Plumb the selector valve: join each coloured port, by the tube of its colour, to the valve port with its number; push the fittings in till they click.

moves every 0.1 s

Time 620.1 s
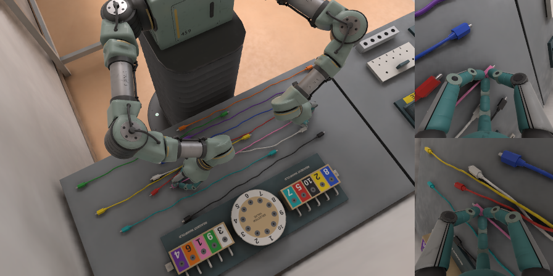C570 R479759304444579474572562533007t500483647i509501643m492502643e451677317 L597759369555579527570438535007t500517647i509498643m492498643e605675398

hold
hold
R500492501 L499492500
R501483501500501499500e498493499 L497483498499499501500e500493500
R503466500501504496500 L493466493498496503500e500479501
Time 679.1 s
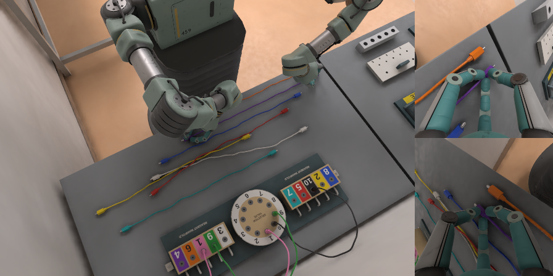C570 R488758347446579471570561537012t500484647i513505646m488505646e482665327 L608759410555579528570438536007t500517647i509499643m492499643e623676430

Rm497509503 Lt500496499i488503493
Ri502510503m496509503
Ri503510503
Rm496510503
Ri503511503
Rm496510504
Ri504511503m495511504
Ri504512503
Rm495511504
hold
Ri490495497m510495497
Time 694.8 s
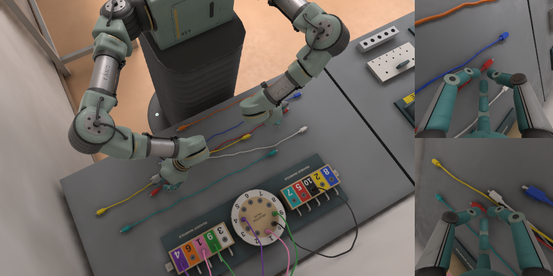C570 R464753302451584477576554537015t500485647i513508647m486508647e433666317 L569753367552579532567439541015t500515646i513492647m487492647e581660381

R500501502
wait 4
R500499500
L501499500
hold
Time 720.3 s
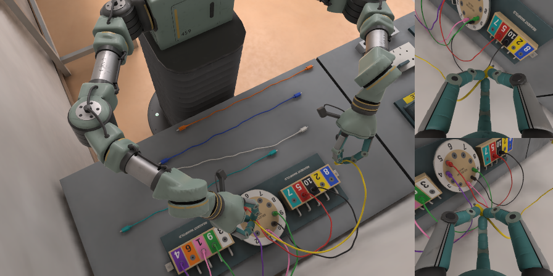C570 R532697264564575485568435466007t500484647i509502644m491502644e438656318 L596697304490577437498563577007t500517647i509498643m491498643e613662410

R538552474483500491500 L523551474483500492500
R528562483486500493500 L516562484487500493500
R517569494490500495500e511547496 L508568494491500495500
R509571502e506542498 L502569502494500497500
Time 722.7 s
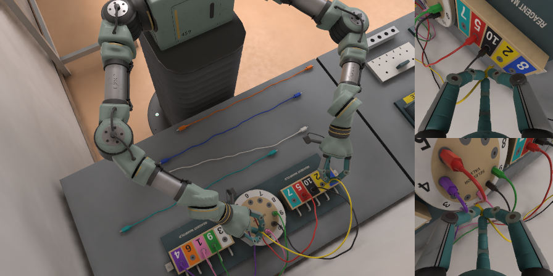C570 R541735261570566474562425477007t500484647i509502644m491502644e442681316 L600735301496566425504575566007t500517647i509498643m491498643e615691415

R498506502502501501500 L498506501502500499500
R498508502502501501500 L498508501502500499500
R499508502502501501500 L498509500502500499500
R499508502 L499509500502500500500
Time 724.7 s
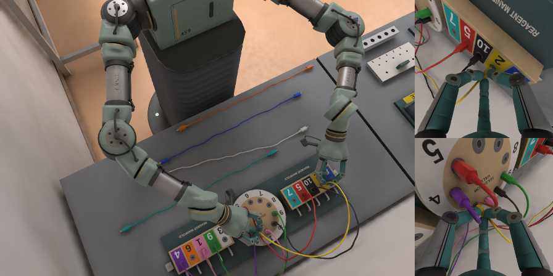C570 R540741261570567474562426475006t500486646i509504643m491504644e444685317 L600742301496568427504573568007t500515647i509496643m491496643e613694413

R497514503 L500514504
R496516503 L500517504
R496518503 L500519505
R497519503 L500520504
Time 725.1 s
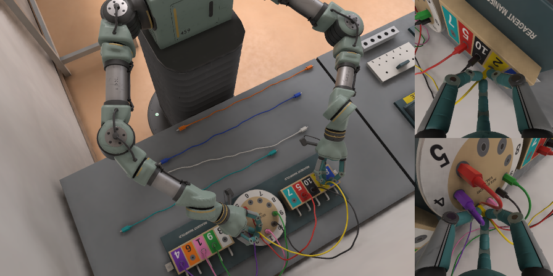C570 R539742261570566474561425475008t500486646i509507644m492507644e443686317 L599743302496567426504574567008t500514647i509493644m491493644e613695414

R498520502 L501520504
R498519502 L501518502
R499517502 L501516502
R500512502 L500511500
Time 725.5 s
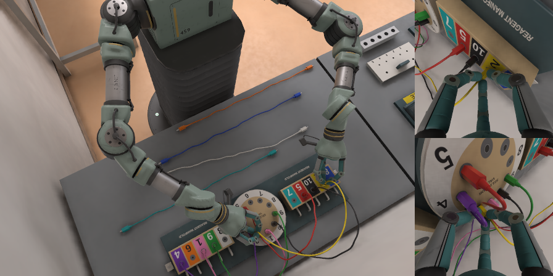C570 R539743261570566473561425475010t500486646i509509644m491509644e443687317 L600744302496567426504574567009t500514647i508492644m491492644e613696414

R502507501 L500507499
R503503501 L500502497
R504499501 L500498497
R503496501e506492500 L500496497
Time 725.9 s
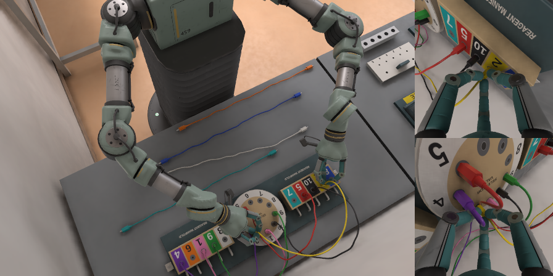C570 R540743261570567474562426474007t500486646i509505643m491505643e443687317 L600743301496568427504573568007t500515647i509496643m491496643e613695413

R503495501 L499495498
L499495499
Lt500497499i487504493m513503493
Li487503493
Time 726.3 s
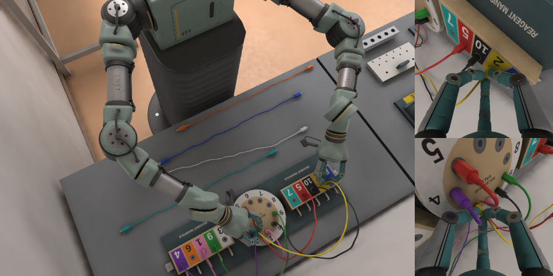C570 R540742261569568475563427474006t500485647i509503643m491502643e444684317 L600743301496569428504572569007t500517648i509498643m491498643e613694413

Li487502493
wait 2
R498504503
R496510503
R495515504
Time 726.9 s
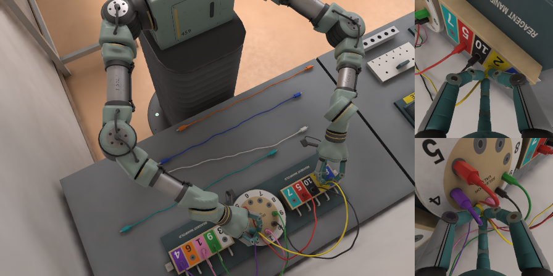C570 R540742261569567474562426474006t500485647i509503643m491503643e444684317 L600743301496569428504572569007t500517648i509498643m491498643e613694413

R494519504
R494521504
R495522504
R496521504
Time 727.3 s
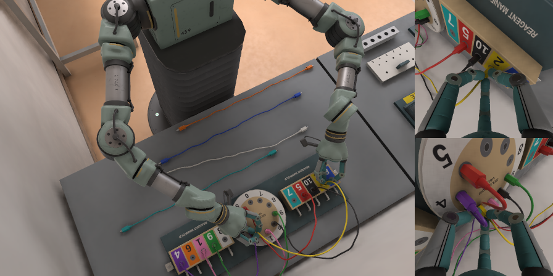C570 R539743261570566473561425475010t500486646i509509644m491508644e442686317 L600742301496569428504572569007t500517648i508498643m491498643e613694413

hold
R499514503
R501508502
R503502502
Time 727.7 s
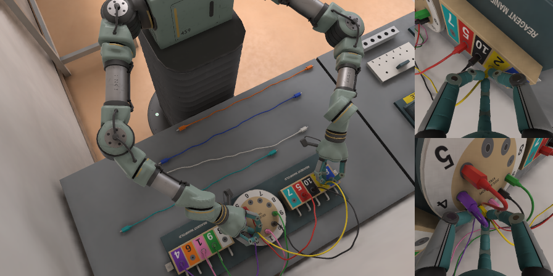C570 R539743261570566474561425475009t500486646i509509643m491508644e442687317 L600742301496569428504572569007t500517648i508498643m491498643e613694412

R504497501
R504495501
R503494502
Ri489496494m512495494
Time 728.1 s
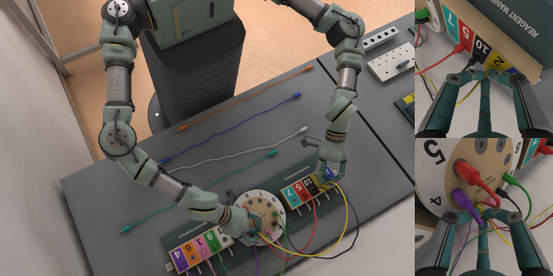C570 R540742261569568474563426474006t500485647i509503643m491502643e444685317 L600742301496569428504572569007t500517648i509498643m491498643e613694413

R501496502i489498494m512497494
R500497502
Ri489499495
hold
Rm511498494
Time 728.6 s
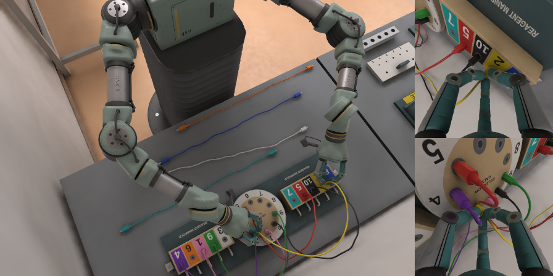C570 R540742261569568475563427474006t500485647i508503643m491502643e444684317 L600742301496569428504572569007t500517648i508498643m491498643e613694413

R499499502
R498504503
R496511503
R495516504
R494521504
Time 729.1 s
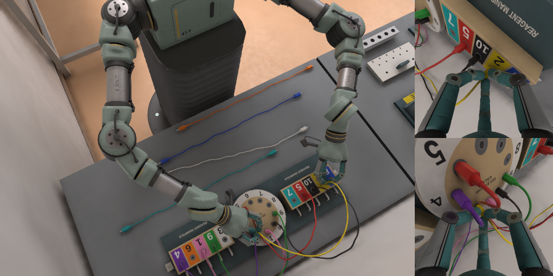C570 R540743261570567474562426475007t500486646i508505643m491505644e443685317 L600742301496569428504572569007t500517648i508498643m491498643e613694413

R494523504i490496494m511495493
R495524504m511494493
Ri490493494
hold
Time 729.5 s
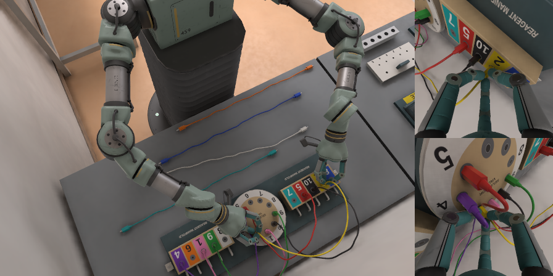C570 R539744261571565473560424475012t500486646i508511643m490510644e442687317 L600742301496569428504572569007t500517648i508498643m491498643e613694412

R498515503
R500508502
R502501501
R504496501e510493500
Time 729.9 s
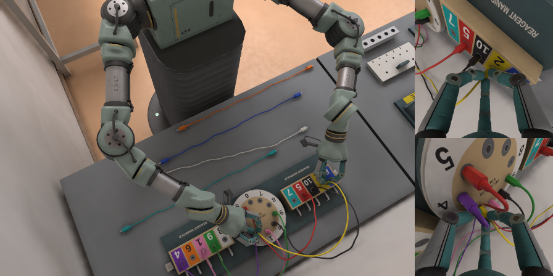C570 R539744261570566474561425475011t500486646i508510643m490509644e442687317 L600742301496569428504572569007t500517648i508498643m491498643e613694412

R504493501
R503493501
R502494501i490497495m511496494
Ri490499495m511498494
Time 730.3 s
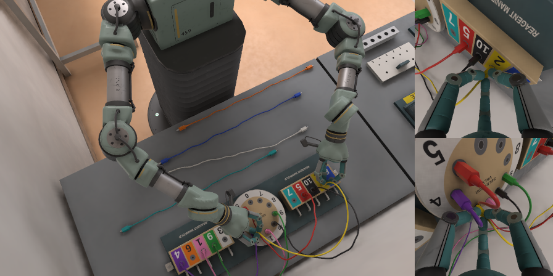C570 R540742261569568475563426474007t500485647i508504643m490503643e444685317 L600742300496569428504572569007t500517648i508498643m491498643e613694413

R500496502m511499495
Ri490500496
hold
Ri490500495m511500495
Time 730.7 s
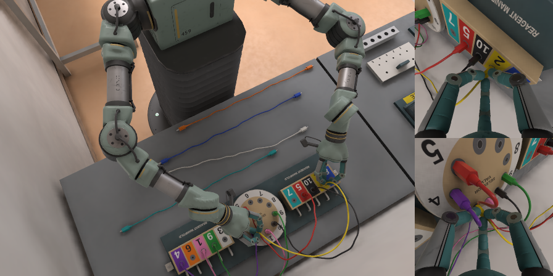C570 R540742261569568475563427474007t500485647i508504643m490503643e444684317 L600742300496569428504572569007t500517648i508498643m491498643e613694413

R499497502 Lt500502499i509492505m492492504
Lt500510498i517486504m484486504
Lt500511498i519485504m482485504
Lt500507499i510493501m490493501
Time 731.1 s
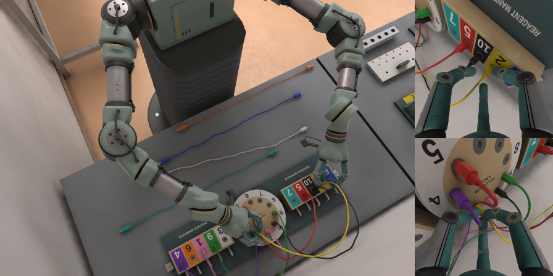C570 R540742261569568475563427474007t500485647i508504643m490504643e444684317 L600742300496569427504573569039t500527646i524485647m477485647e613694413

Lt500501500i501500500m498500500
Lt500498501m502502500
Lm502502500
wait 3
L500498502
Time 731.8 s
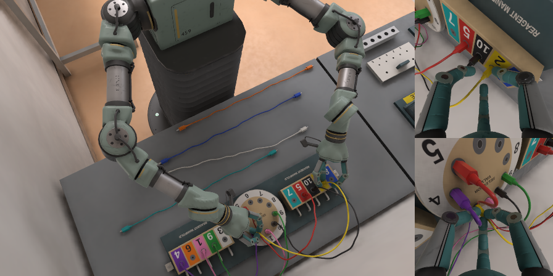C570 R540742261569568475563427474007t500485647i508504643m490504643e444684317 L600742300496569428504572569036t500525647i523487647m478487647e613694413

L499492506
L498484509
L491468511500498500500
L483454508500496500500
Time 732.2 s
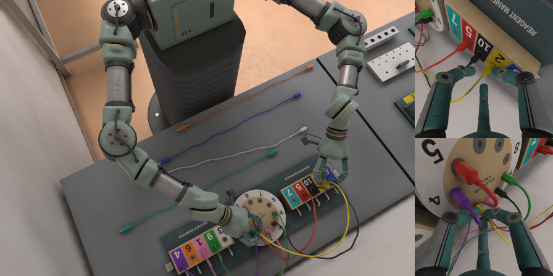C570 R540742261569568475563427474007t500485647i508504643m490504643e444684317 L599739302497569428504572569036t500525647i523487647m478487647e614692415

L471446497500493500500
L463447484500491500500
L457455469500491500500
L456464459500491499500e464478448
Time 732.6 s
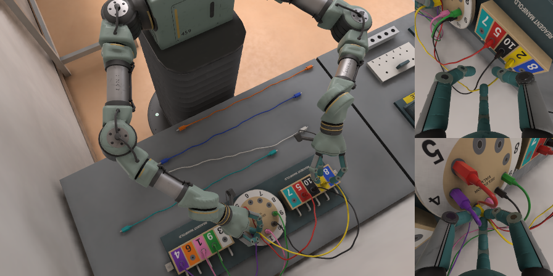C570 R540742261569568475563427474007t500485647i508504643m490504643e444684317 L590724299502569428498572569036t500525647i523487647m478487647e612684408

L461474457500492499500e460482448
L467482461500494499500e461486454
L476490470500495500500
L484494480
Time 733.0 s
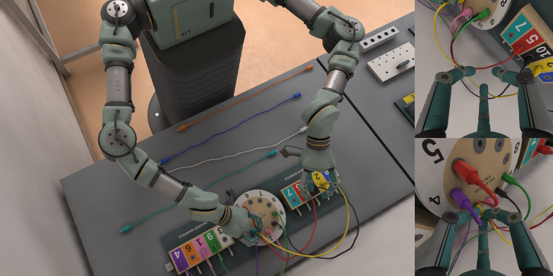C570 R540742261569568475563426474007t500485647i508504643m490504643e444684317 L579717286508569428494572569036t500525647i523487647m478487647e601679394

L491497489
hold
hold
L500498501
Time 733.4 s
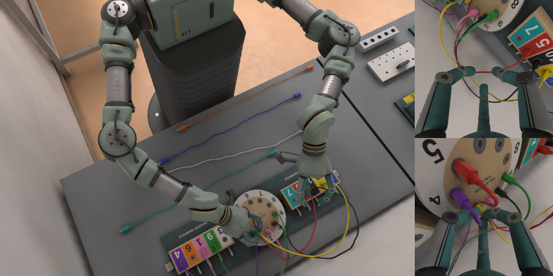C570 R540742261569568475563427474007t500485647i508504643m490504643e444684317 L577717283509569428493572569036t500525647i523487647m478487647e598678391

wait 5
L501498502
hold
hold
hold
hold
L499499498500497500500
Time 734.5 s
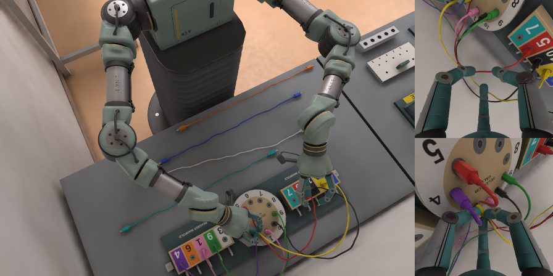C570 R540742261569568475563427474007t500485647i508504643m490504643e444684317 L577717283509569428493572569036t500525647i523487647m478487647e598678391

L498500493500495500500
L497502486500491500500
L497504480499489500500
L498507477499489500500
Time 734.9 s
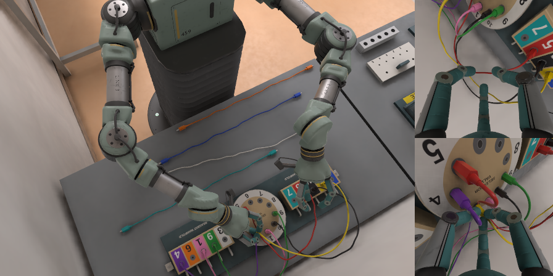C570 R540742261569568475563427474007t500485647i508504643m490504643e444684317 L577717279514569429488572568036t500525647i523487647m478487647e593678387

L500510477500490500500
L502513478500493500500
L503514480500495499500
L504513484
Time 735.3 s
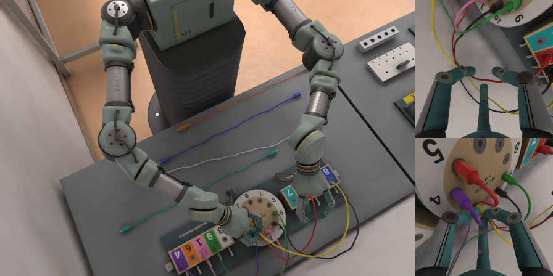C570 R540742261569568475563427474007t500485647i508504643m490504643e444684317 L578721271520569431481572567035t500525647i523487647m478487647e584680381

L503511488
hold
L501503498
hold
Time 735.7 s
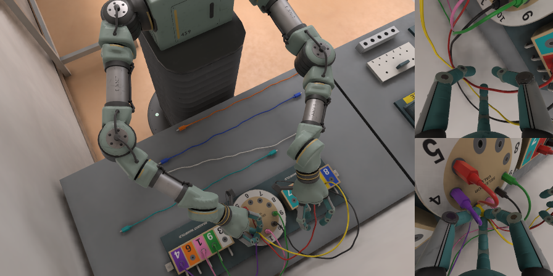C570 R540742261569568475563427474007t500485647i508504643m490504643e444684317 L579724268521569431481572566035t500525647i523487647m478487647e580682379

hold
hold
Lt500495500i496502500m504503500
Li496503500m505503500
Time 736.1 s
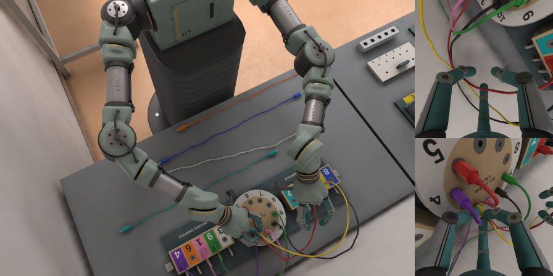C570 R540742261569568475563427474007t500485647i508504643m490504643e444684317 L579725268522569431481572566034t500524647i522487647m478488647e579682378

Lt500494500i496503500m505503500
Lt500494500i496503500m505503500
Lt500494500i495502500m505503500
Lt500494500i495502500m505503500
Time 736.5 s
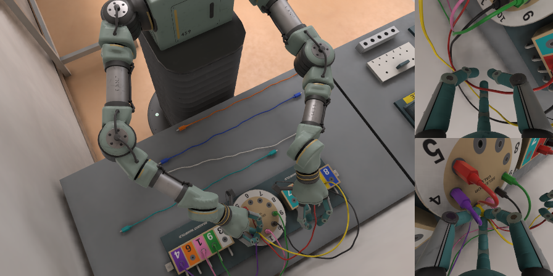C570 R540742261569568475563427474007t500485647i508504643m490504643e444684317 L579725268521569431481572566018t500515647i516491647m485492647e579682378

Lt500494500i495503500m505503500
Lt500494500i495503500m505503500
Lt500494500i495503500m506503500
Lt500494500i495503500m506503500
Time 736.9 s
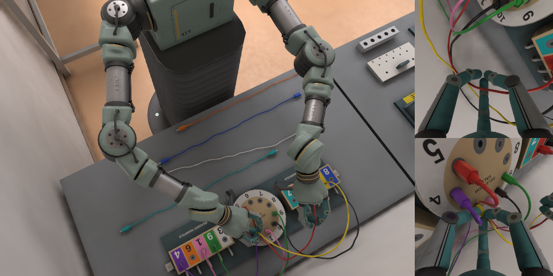C570 R540742261569568475563427474007t500485647i508504643m490504643e444684317 L579725268521569431481572566004t500508647i510494647m491495647e579682378

Li495503499m506503499
Li495503500
Lt500496498i497502498m504503497
Lt500494497i494503497m507505496
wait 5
Lm506504496
L500497503t500495497
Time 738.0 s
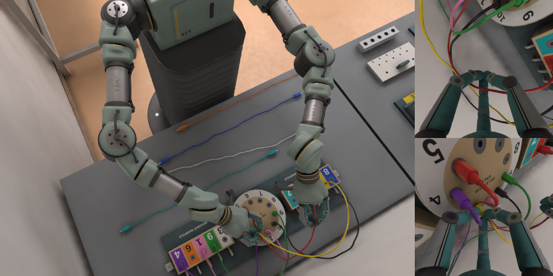C570 R540742261569568475563427474007t500485647i508504643m490504643e444684317 L579725268521569431481572566000t500506647i507495647m494496648e580682378

L499494506
L499489511
L500482519t500496498m506504497
L501476525
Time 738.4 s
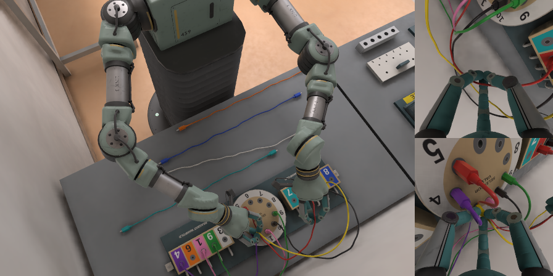C570 R540742261569568475563426474007t500485647i508504643m490504643e444684317 L578722270522569431481573566000t500506647i507495647m494495647e582681380

L505472529t500490495i488507493m513508492
L507472529t500477485i474516478m528517477
L508475526t500467474i463522461m538523459
L508480521t500466472i463522458m539523456e517488511
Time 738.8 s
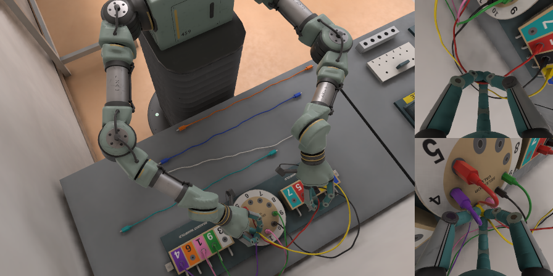C570 R540742261569568475563427474007t500485647i508504643m490504643e444684317 L580714278522569431481573566000t500505646i505496646m495496647e591677385

L505487514i463522460
Lm538523457
L501495504t500467473
hold
hold
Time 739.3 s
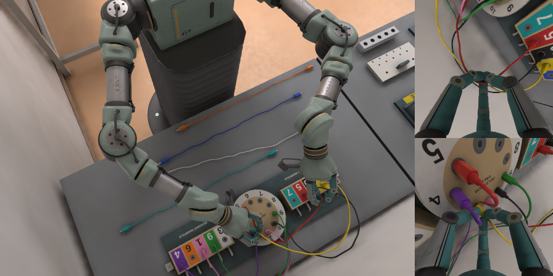C570 R540742261569568475563427474007t500485647i508504643m490504643e444684317 L581712281521569431481572566000t500504646i505496646m495496647e594675388

hold
L500496503
L502495504
L503494506
L504494507
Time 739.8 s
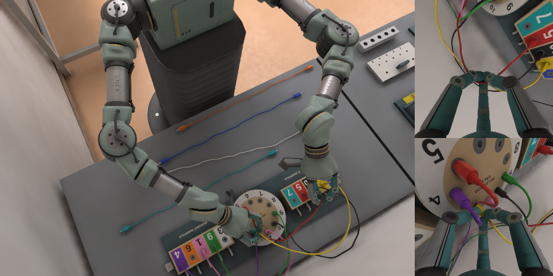C570 R540742261569568475563427474007t500485647i508504643m490504643e444684317 L582712281522569431481572566000t500504646i505497646m495496647e594674388

L503494508
L503494508
L504493508
L504493508
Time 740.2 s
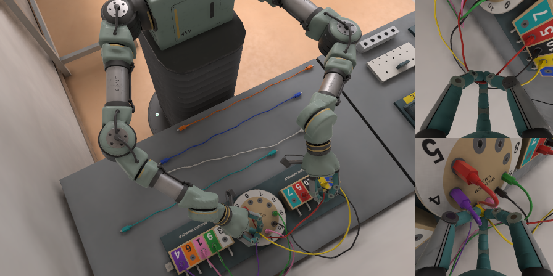C570 R540742261569568475563427474007t500485647i508504643m490504643e444684317 L583711283521569431481572566000t500505646i505497646m495496647e596674390

L504493508
L504493508
L504492508
L504492508
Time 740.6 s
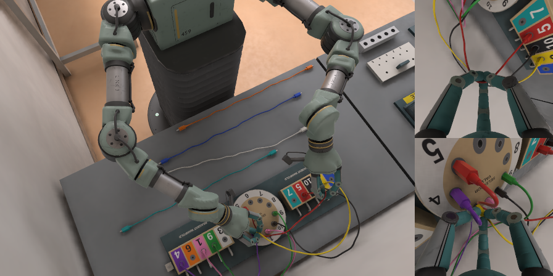C570 R540742261569568475563427474007t500485647i508505643m490504643e444684317 L584710285521569431481572566000t500505646i505497646m495496647e598674391

L504491508t500466473
L504491508
L504491508
L499498502
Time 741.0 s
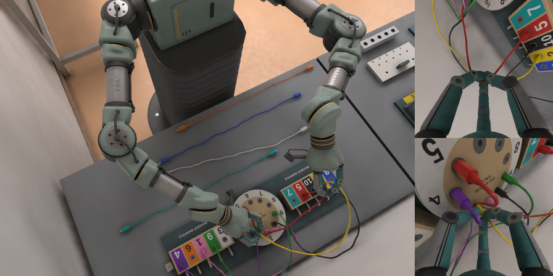C570 R540742261569568475563427474007t500485647i508505643m490504643e444684317 L586709286521569431481572566000t500505647i505498646m495497647e599673393

L498497500
hold
L498497501500500500500
L499497502
hold
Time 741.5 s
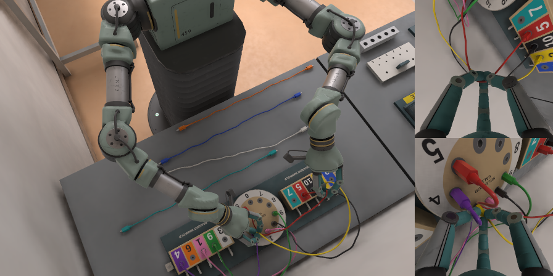C570 R540742261569568475563427474007t500485647i508505643m490504643e444684317 L585709285521569431481573566000t500505647i505497646m495497647e599673392

hold
L500496504
L502497505
L503497507
L505497507
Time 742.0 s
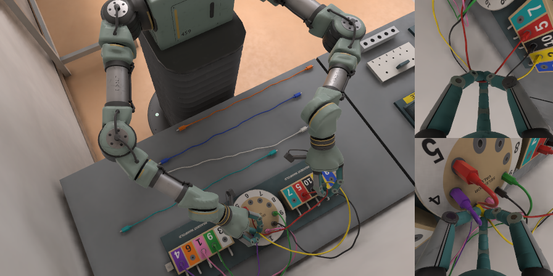C570 R540742261569568475563427474007t500485647i508505643m490504643e444684317 L586709286521569431481573566000t500505647i505497646m495497647e599673393

L506497508
L506497508
L506497508
L506497509
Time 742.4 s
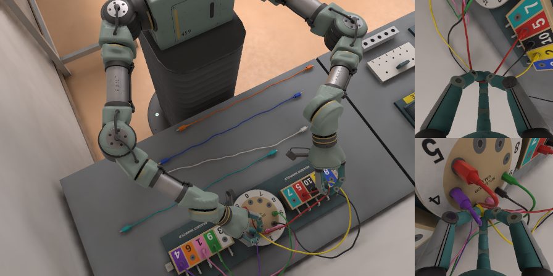C570 R540742261569568475563427474007t500485647i508505643m491504643e444684317 L587710288521569431481572566000t500505647i505497646m495497647e601674394

L506497509
L507497509
L507497509
L506498508
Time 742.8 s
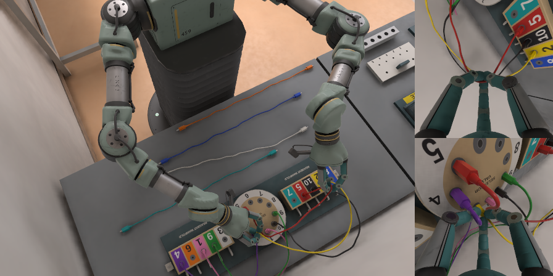C570 R540742261569568475563427474007t500485647i508505643m491504643e444684317 L589710290521569431481572566000t500505647i505497646m495497647e603674396

L506498508
L506498508
L506498509
L506498509
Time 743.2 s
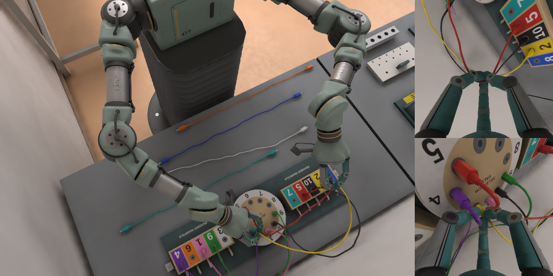C570 R540742261569568475563427474007t500485647i508505643m491504643e444684317 L591710291521569431481573566000t500505647i505497646m495497647e604675398

L506498509
L506498508
L506498508
L506498508
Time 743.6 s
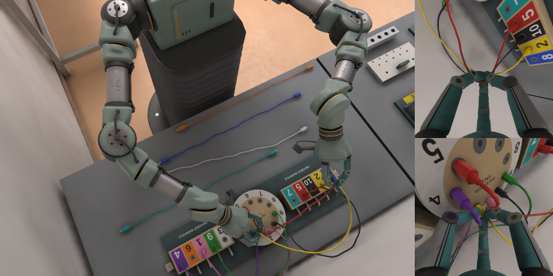C570 R540742261569568475563427474007t500485647i508505643m491504643e444684317 L593711293521569431481573566000t500505647i505497646m495497647e606675400

L506498509
L506499509
L506499509
L505499508
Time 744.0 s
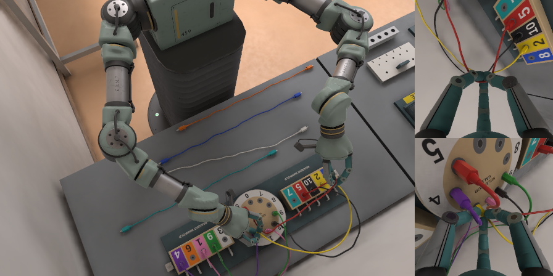C570 R540742261569568475563427474007t500485647i508505643m491504643e444684317 L594712295521569431481573566000t500505647i505497646m495497647e607676402

hold
L503497505
hold
hold
hold
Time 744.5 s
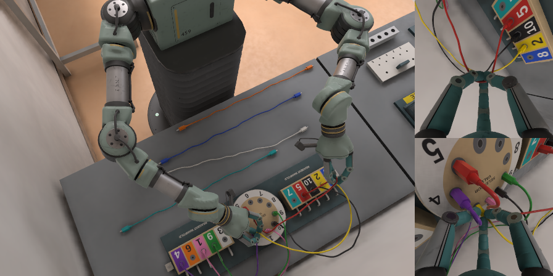C570 R540742261569568475563427474007t500485647i508505643m491504643e444684317 L595712295521569431481573566000t500505647i505497646m495497647e608676402

R499503504 L499496501
R499508505 L497497499
R498512506 L493498494
R497515506 L489500489500500500500
